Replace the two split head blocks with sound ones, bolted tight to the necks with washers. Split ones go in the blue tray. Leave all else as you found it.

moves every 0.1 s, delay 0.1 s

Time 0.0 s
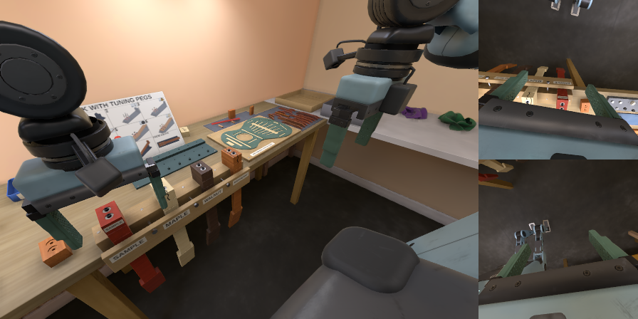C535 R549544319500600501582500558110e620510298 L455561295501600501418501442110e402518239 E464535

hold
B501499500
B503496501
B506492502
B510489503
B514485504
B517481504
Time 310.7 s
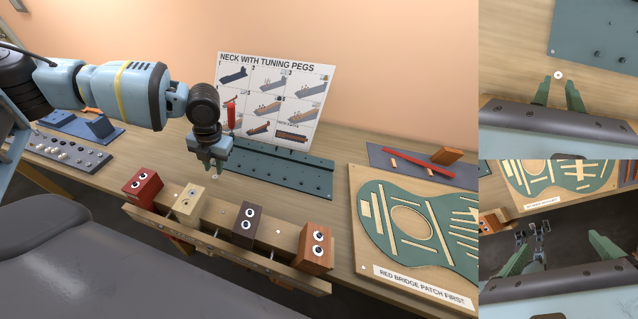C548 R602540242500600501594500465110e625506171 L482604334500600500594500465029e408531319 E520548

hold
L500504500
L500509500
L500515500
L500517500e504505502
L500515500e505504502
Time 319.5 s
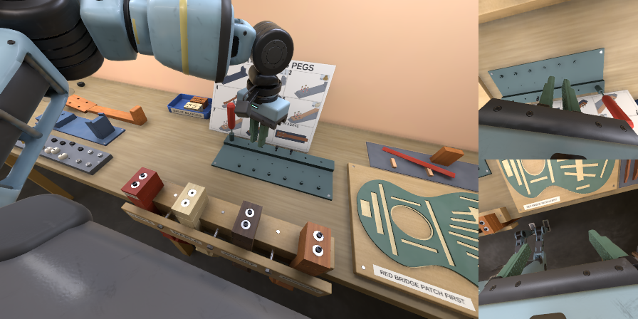C548 R602540242500600501594500465110e625506171 L515580339500600499426500568015e441514320 E520548

L531522531501481500500
L529525529501482500500e543522496
L526526526501484500500
L517522518501489499500
L507519509500495499500
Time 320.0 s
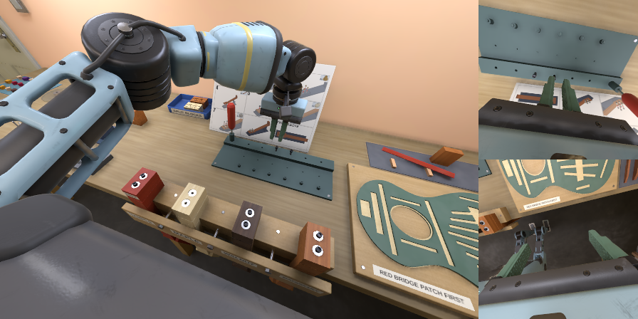C548 R602541242500600501594500465110e625506171 L532591355499600500408500539015e465526318 E520548

L502509504
L501504501501500500500
L500500500
hold
hold
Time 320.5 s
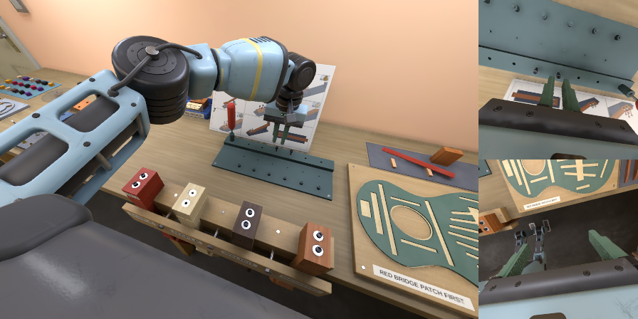C548 R602541242500600501594500465110e625506171 L534597358500600500406500535015e468531318 E520548

L500507500
L500514501
L500518501
L500516501
L500510500
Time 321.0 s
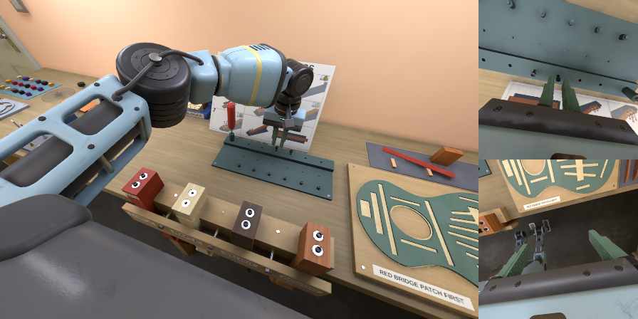C548 R602541242500600501594500465110e625506171 L534601358500600500406500535015e468534318 E520548

hold
hold
hold
L500500500500500500485
hold
hold
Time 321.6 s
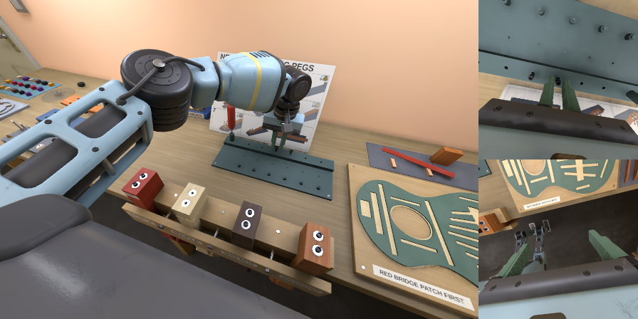C548 R602541242500600501594500465110e625506171 L534604358500600500406500535015e468535318 E520548

hold
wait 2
L500497500
L500493500
L500487500
L499481499499499500500
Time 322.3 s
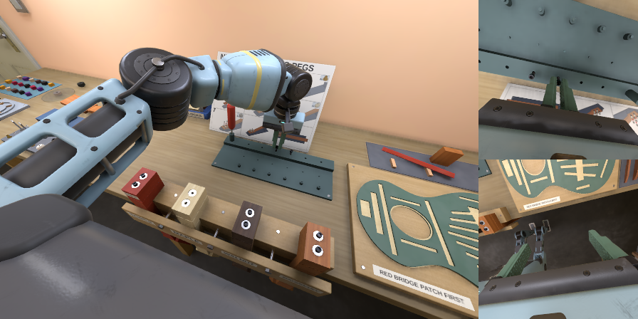C548 R602541242500600501594500465110e625506171 L534602358500600500406500535009e468534318 E520548

L494473494500494500500e489479501
L488467489500489500500e480470502
L482466484500485500500e475468502
L479468481500482501500
L478470479500482501500
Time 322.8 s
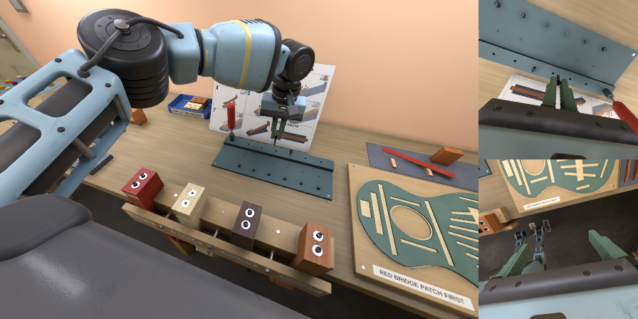C548 R602540242500600501594500465110e625506171 L529587354500600500402500521009e460522319 E520548

L479470479500482500500
L477476477499481500500
L476480476499481500500e471477494
L474485475500481500500e470477492
L472489474500481500500e469480491
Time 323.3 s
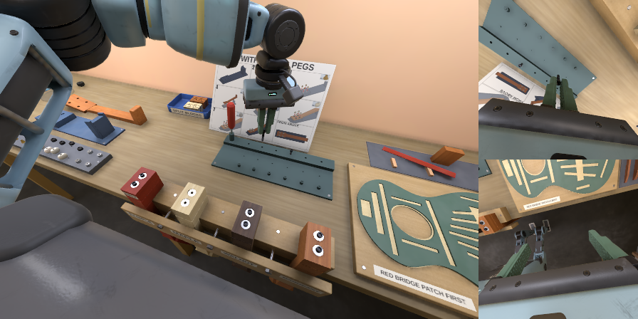C548 R602540242500600501594500465110e625506171 L517573341500600500401500486009e444508317 E520548

L471494473499482501500e468488493
L470496472499482501500e466497496
L470498471500481500500e464501497
L469500471500481500500e464505497
L469499470500481501500e466505495
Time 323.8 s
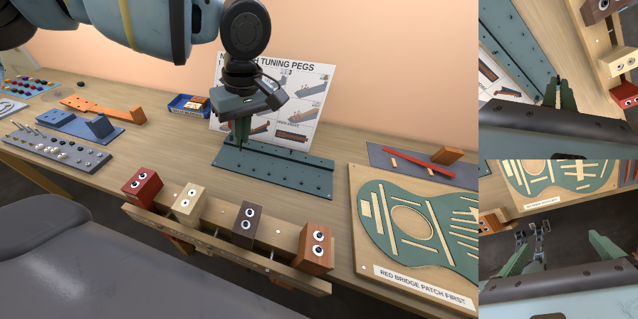C548 R602540242500600501594500465110e625506171 L501570326500600500412500452009e425503313 E520548

L469500470500482501500e467508495
L470498471500482500500e467509494
L470499472500481500500e468510493
L471500472500482500500e471508491
L473500474500484501500
